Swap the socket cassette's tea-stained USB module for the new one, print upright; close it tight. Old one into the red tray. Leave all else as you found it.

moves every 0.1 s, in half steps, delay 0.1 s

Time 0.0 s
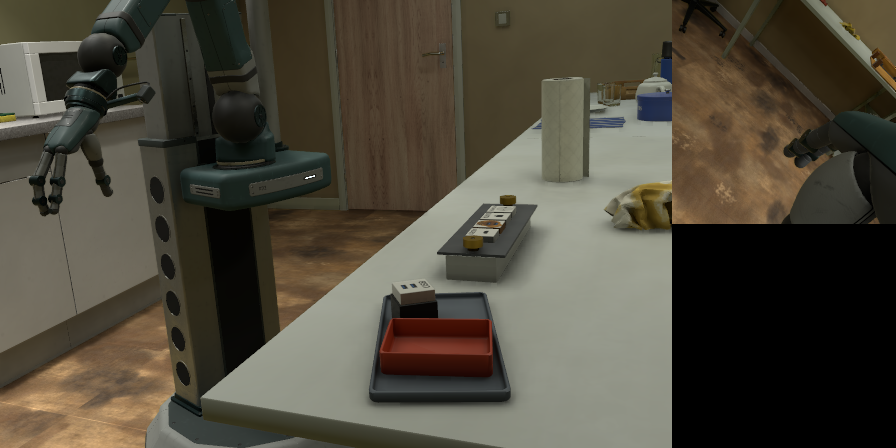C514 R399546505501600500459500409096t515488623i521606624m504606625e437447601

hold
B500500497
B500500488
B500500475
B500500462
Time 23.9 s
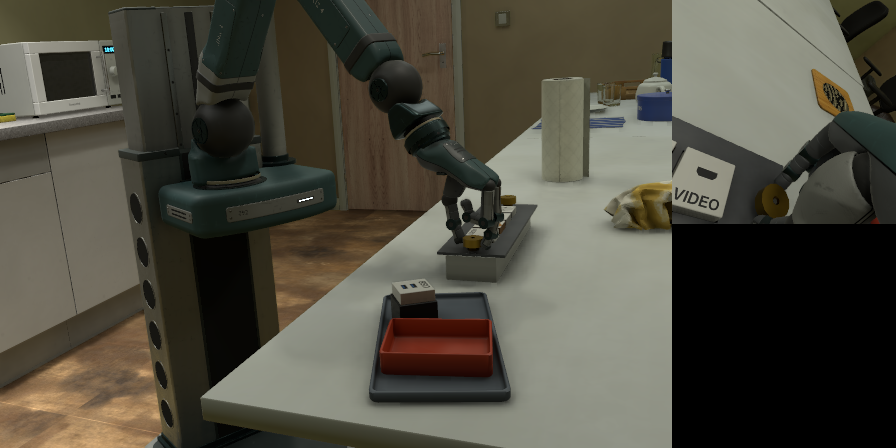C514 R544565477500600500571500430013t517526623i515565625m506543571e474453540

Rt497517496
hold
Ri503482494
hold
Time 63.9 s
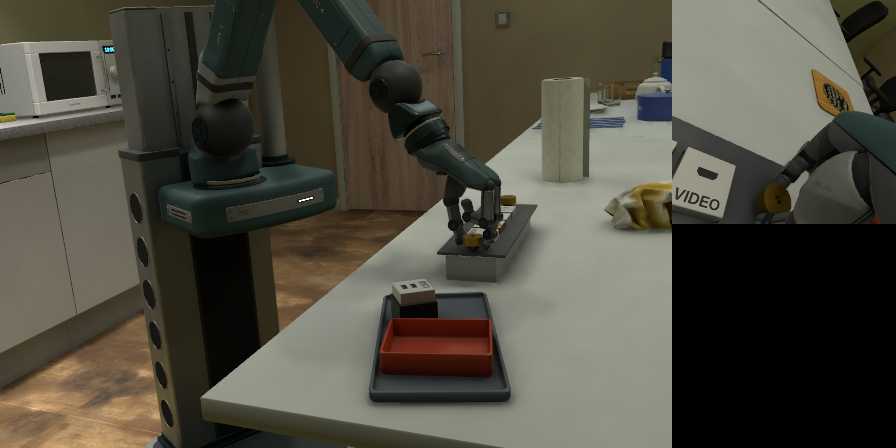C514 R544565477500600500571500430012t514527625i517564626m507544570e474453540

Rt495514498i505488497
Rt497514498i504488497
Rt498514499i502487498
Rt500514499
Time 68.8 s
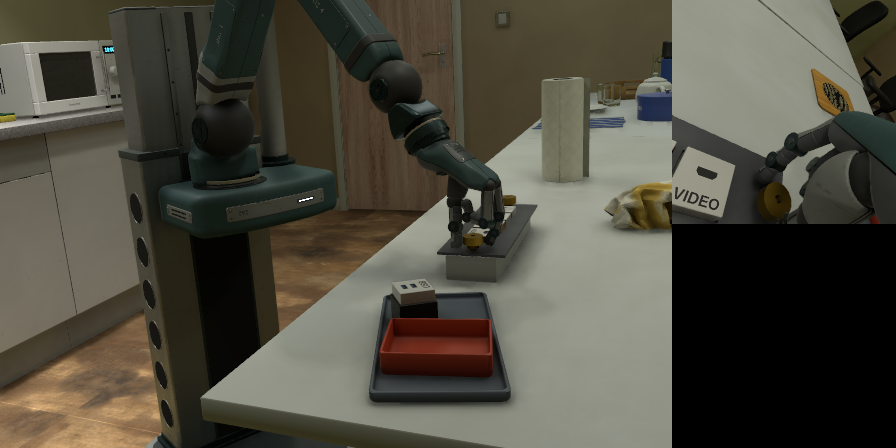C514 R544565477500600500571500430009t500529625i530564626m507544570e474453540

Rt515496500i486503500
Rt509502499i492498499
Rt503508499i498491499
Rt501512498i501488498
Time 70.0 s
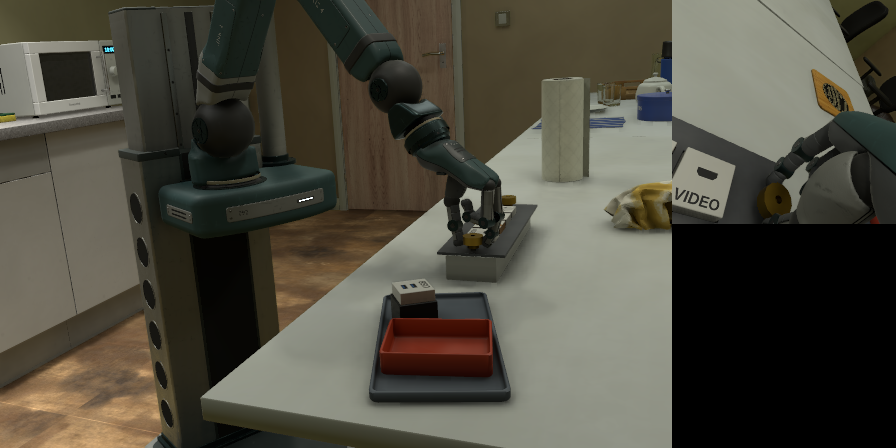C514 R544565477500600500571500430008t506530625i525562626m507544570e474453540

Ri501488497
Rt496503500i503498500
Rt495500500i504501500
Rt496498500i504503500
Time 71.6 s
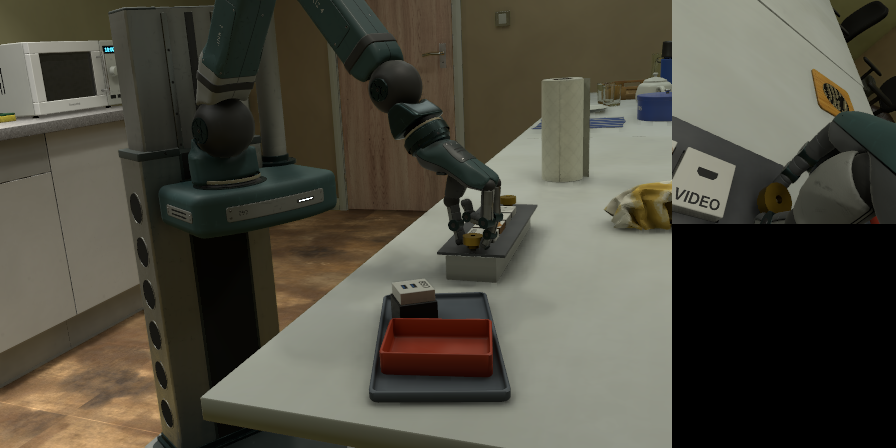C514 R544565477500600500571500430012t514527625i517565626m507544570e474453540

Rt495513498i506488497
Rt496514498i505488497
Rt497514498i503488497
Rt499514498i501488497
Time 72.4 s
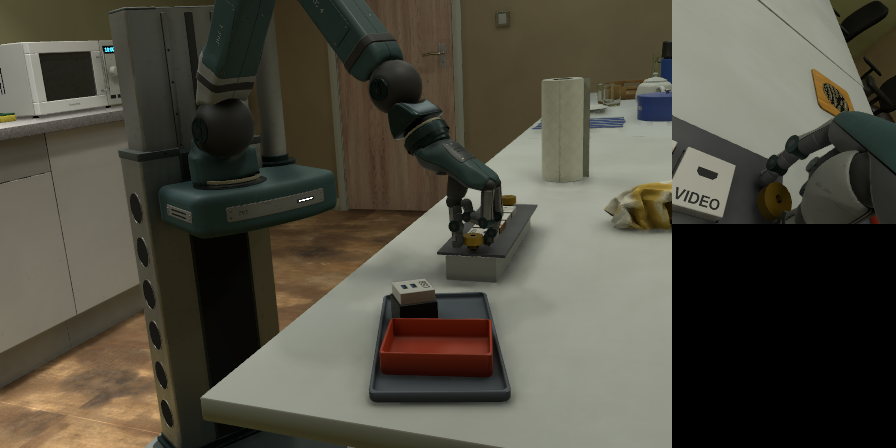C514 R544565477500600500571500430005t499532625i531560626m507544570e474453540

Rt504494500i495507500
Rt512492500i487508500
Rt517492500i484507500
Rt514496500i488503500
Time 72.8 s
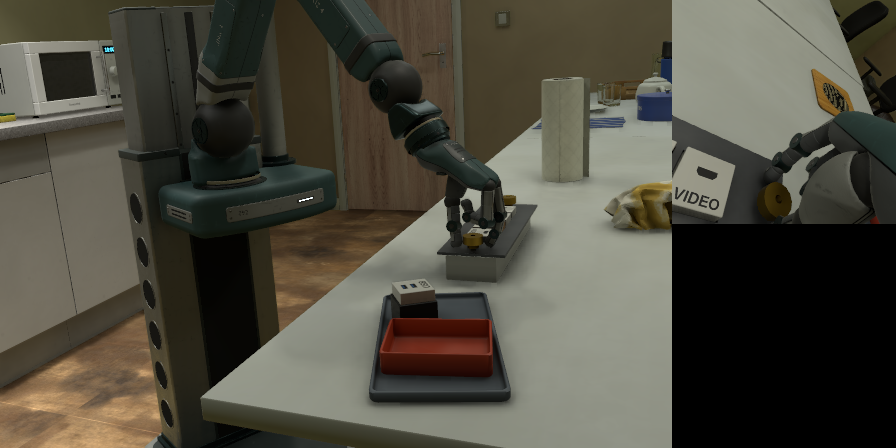C514 R544565477500600500571500430016t509525625i521568626m507544570e474453540

Rt508503499i494496499
Rt503510498i499490498
Rt501512498i501487498
Rt498511498
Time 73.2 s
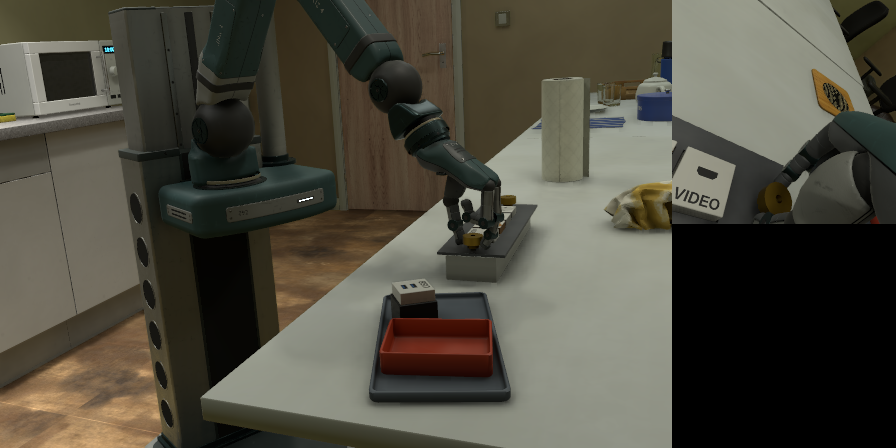C514 R544565477500600500571500430013t516527625i515565626m507544570e474453540

Rt497510498i502490498
Rt496511498i503490498
Rt496511498i505489497
Rt495513498i506489497
Rt495514498i506488497
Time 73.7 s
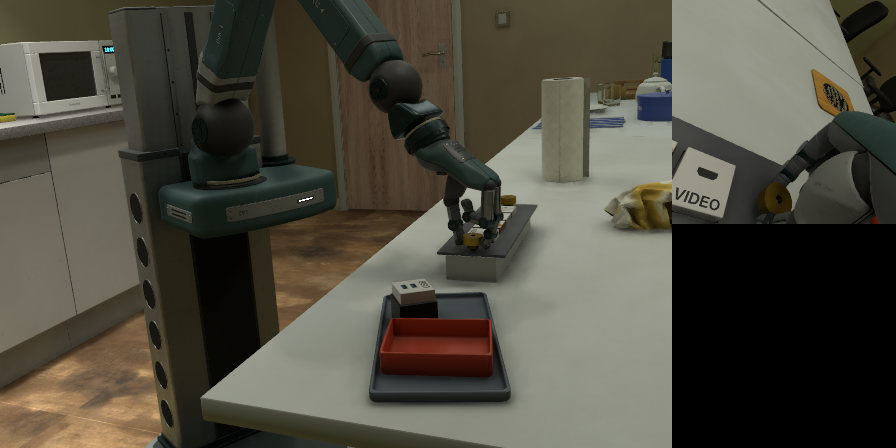C514 R544565477500600500571500430011t511527625i521564626m507544570e474453540

Rt496515498i504488497
Rt498514498i502487497
Rt500514498
Rt496502500i503498500
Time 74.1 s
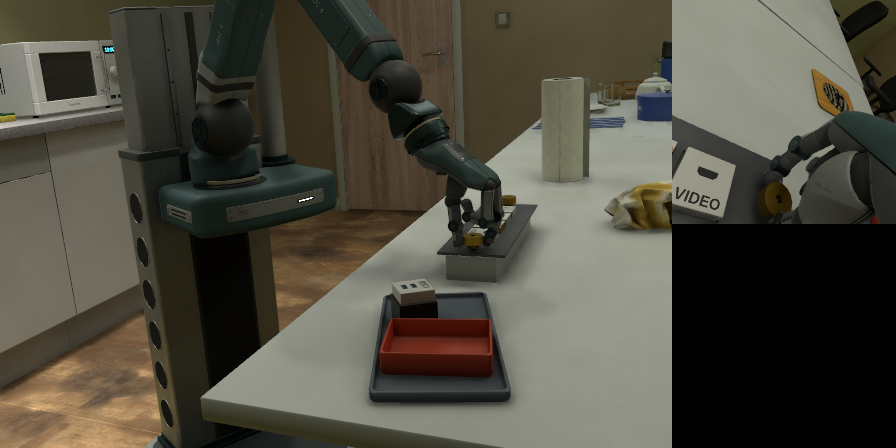C514 R544565477500600500571500430004t503532625i528559626m507544570e474453540

Rt495499500i504502500
Rt496498500i503503500
Rt501495500i498506500
Rt510492500i491508500
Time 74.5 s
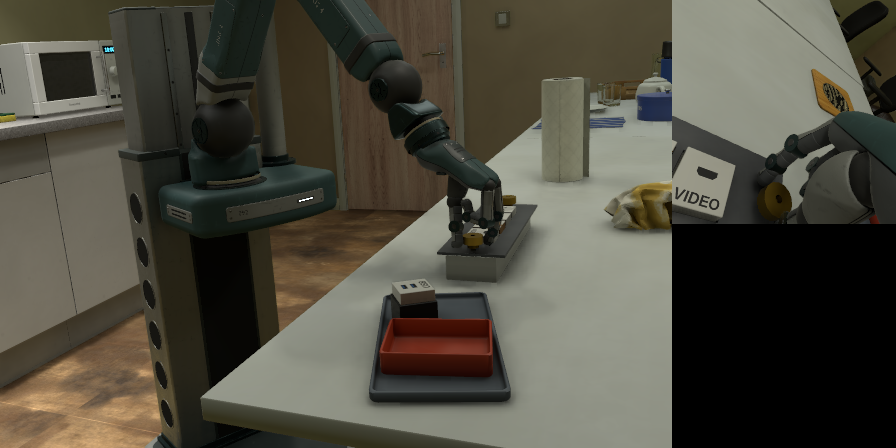C514 R544565477500600500571500430006t498531625i532560626m507544570e474453540

Rt516492500i485508500
Rt516494500i486505500
Rt510500500i491499500
Rt505507499i497492499
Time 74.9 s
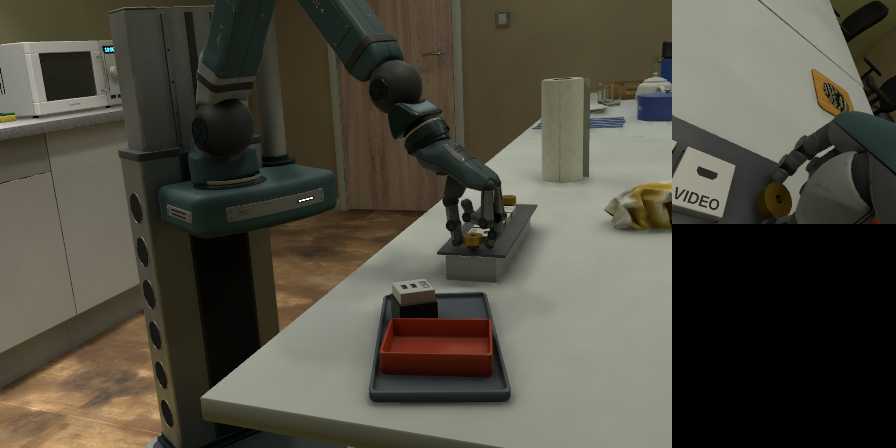C514 R544565477500600500571500430018t514523625i517569626m507544570e474453540

Rt501512498i500488498
Rt498511498i501489498
Ri502490498
Rt497510498i503490498
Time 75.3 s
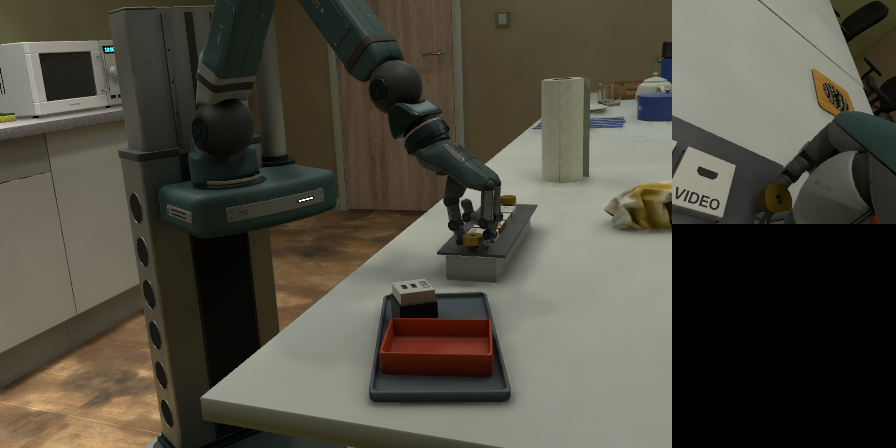C514 R544565477500600500571500430013t515527625i515565626m507544570e474453540

Rt496511498i504490497
Rt495512498i505489497
Rt495513498i506488497
Rt496514498i505488497
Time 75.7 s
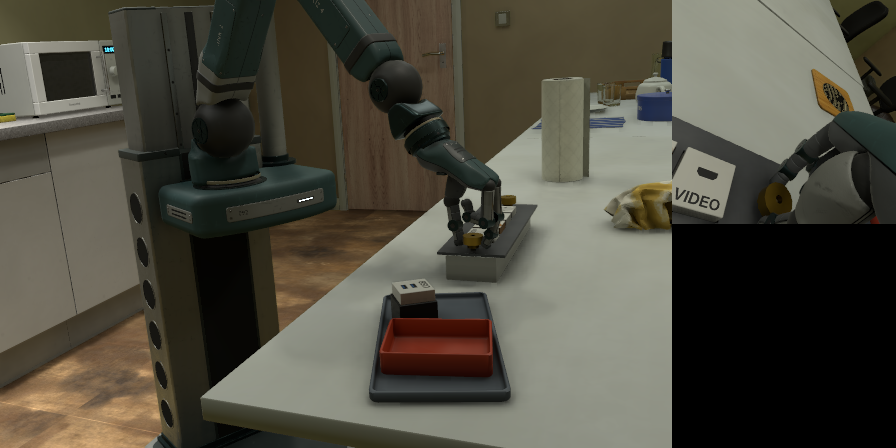C514 R544565477500600500571500430010t508528625i522563626m507544570e474453540

Rt498514498i504487497
Rt500514499
Rt497503500i503497500
Rt496500500i503501500
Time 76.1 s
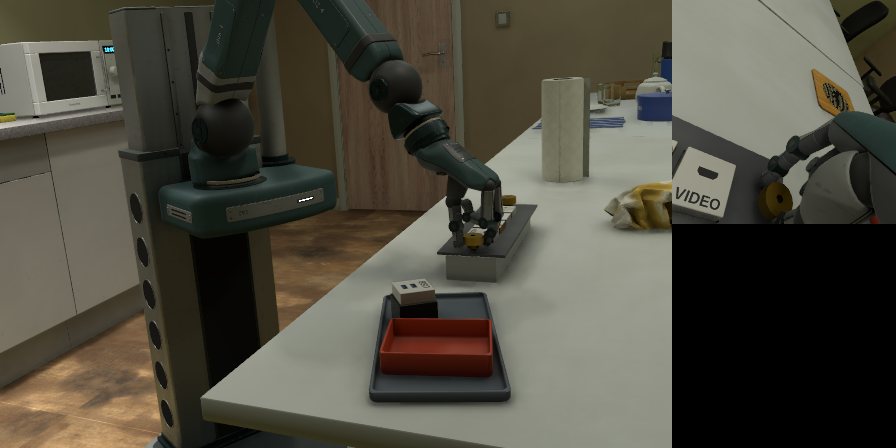C514 R544565477500600500571500430003t501533625i529558625m507544570e474453540

Rt496498500i504503500
Rt499496500i501505500
Rt506493500i494508500
Rt514492500i487508500
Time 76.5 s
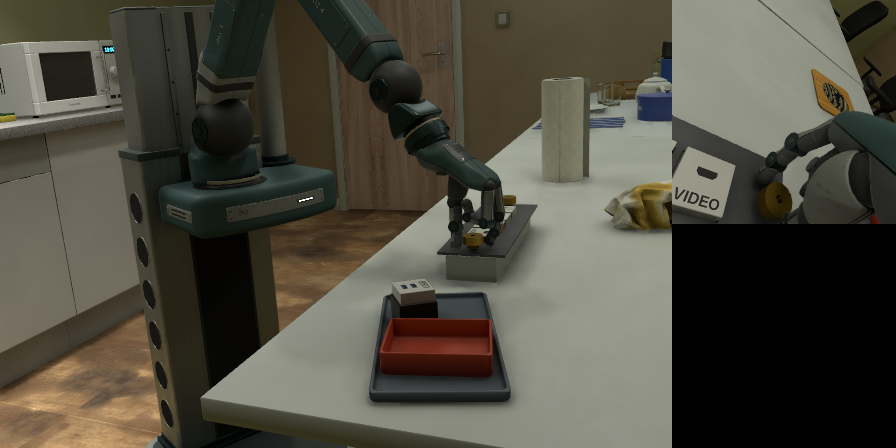C514 R544565477500600500571500430011t501528625i528565626m507544570e474453540

Rt517493500i484506500
Rt513498500i489501500
Rt507504499i495495499
Rt503510498i500489498
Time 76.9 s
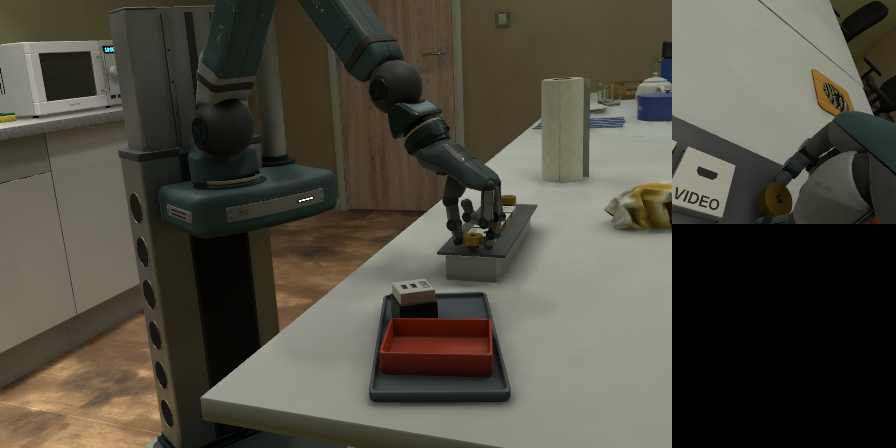C514 R544565477500600500571500430016t516525625i515568626m507544570e474453540

Rt501512498i501488498
Rt498510498
Rt497510498i502490498
Rt496510498i504490498
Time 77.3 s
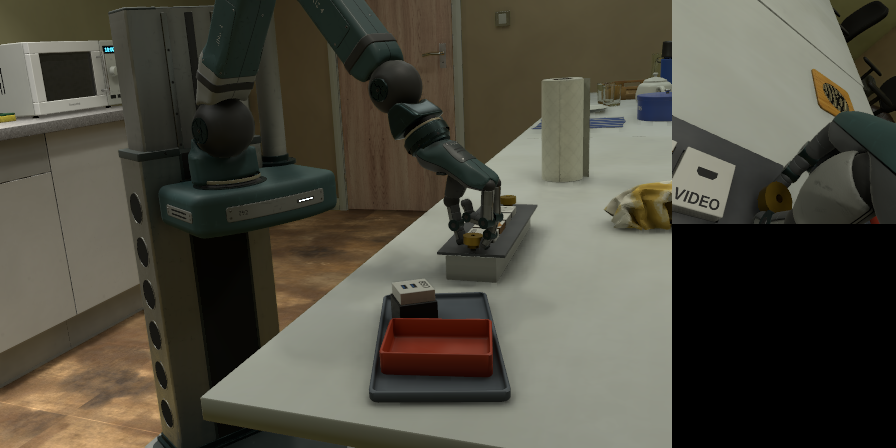C514 R544565477500600500571500430012t515527625i515565626m507544570e474453540

Rt495511498i505489497
Rt495512498i505489497
Rt496513498i505488497
Rt498514499i504488498
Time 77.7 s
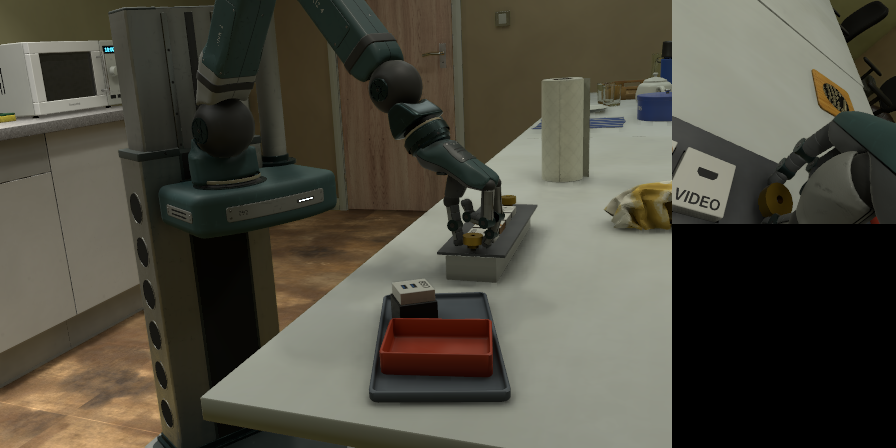C514 R544565477500600500571500430008t505530624i524562626m507544570e474453540

Rt499514499i502488498
Rt501513499i500489497
Rt502508499i500493498
Rt498502500i502499499
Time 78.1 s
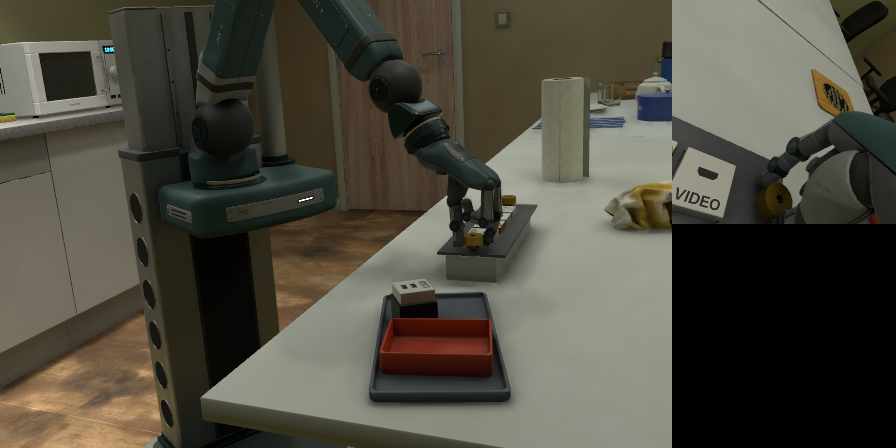C514 R544565477500600500571500430002t501533625i529558626m507544570e474453540

Rt496498500i504503500
Rt498497500i502505500
Rt504494499i497507500
Rt511492500i489508500
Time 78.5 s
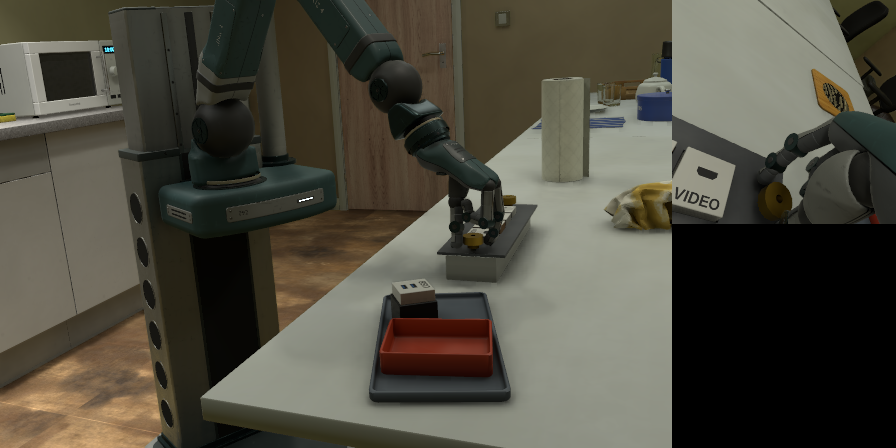C514 R544565477500600500571500430009t501530625i530564625m507544570e474453540

Rt515492500i485507500
Rt499501500i501499500
Rt502500500i499501500m500500502
Rt505499500i495502500m500500504
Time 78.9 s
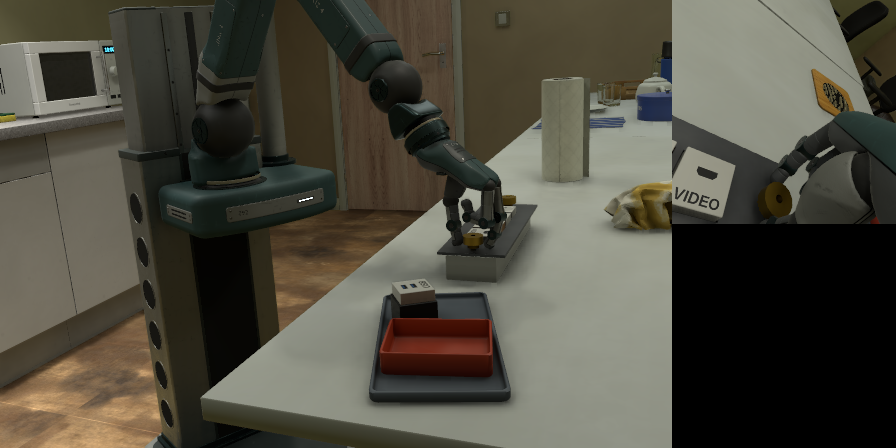C514 R544565477500600500571500430014t507526625i524567626m507544571e474453540

Rt509497499
hold
hold
Rt500506500i499494500
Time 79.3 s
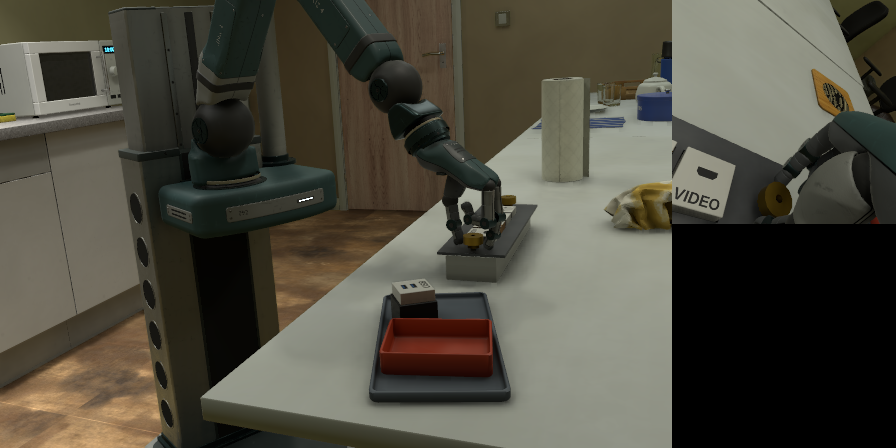C514 R544565477500600500571500430018t515524624i516570626m507544574e474453540

Rt500505500
Ri500493499
Rt500501500i500497499
Rt501505499i501494498m500500499
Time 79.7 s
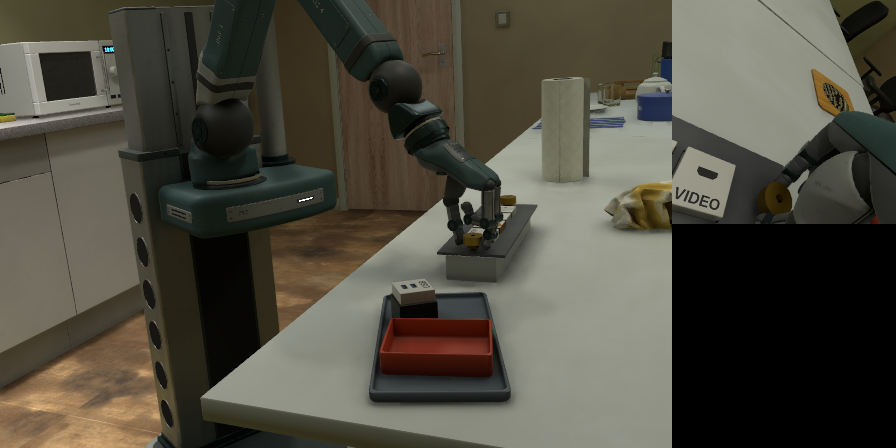C514 R544565477500600500571500430013t515526625i515566626m507544574e474453540

Rt501509498i501491498m500500497
R500496500
R500490500m500500497
R500482500m500500497
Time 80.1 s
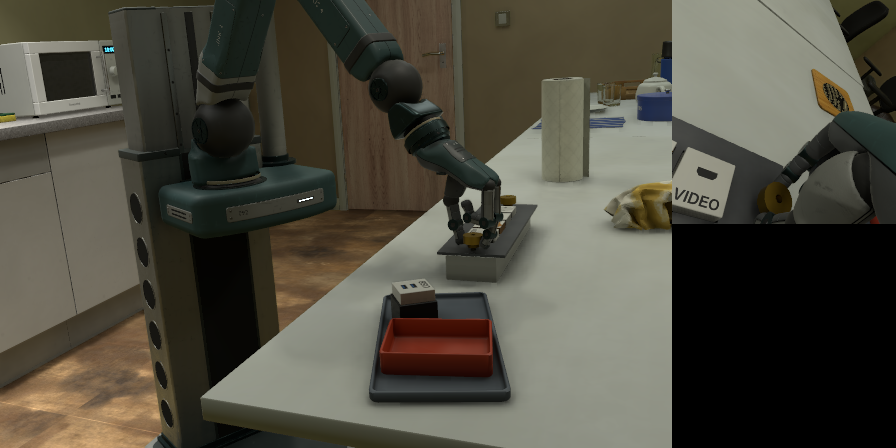C514 R544564477500600500571500430012t515527624i515565626m507544571e474453540

R500480500m500500497
R500476500
R500474500m500500497
R500478500
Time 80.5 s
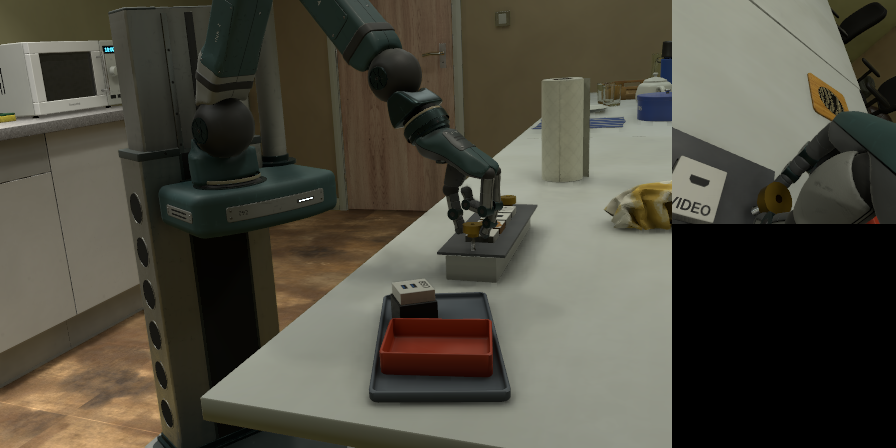C514 R544559477500600500571500430012t515527624i515565626m507544568e472452542

R500488500
Rm500500497
hold
hold
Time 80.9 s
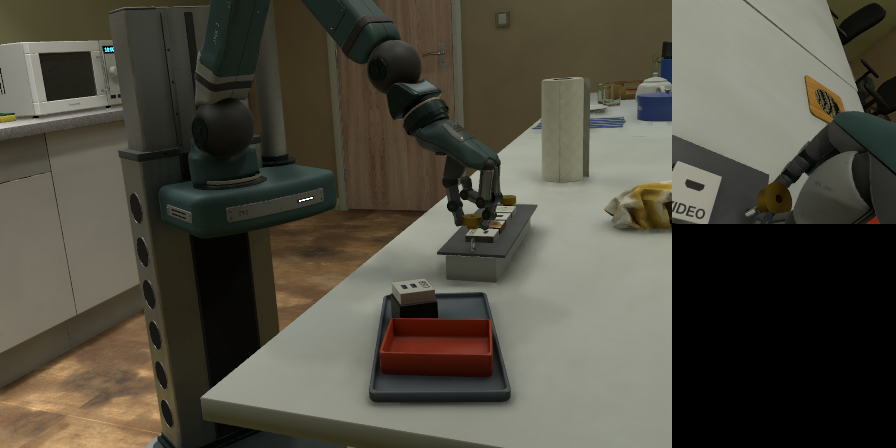C514 R544558477500600500571500430012t515527624i515565626m507544565e471451543

R511500516500496500500t501510498i502491498m500501498
R523500536500490500500t501511497i502490497
R535500560500484500500
R546502577500480500500
